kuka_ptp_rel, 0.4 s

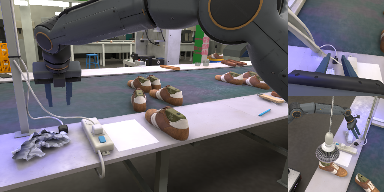R joints -34 42 61 -24 51 -133, 846 403 121, 56 -2 -83, -3 -100 0, 46. Torso joints 468. Camera 105 454 360, 85 -44 -30, -45 -89 3

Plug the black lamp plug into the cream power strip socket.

PTP_REL {A1 2.90, A2 12.60, A3 -17.48, A4 6.12, A5 7.34, A6 -7.09}
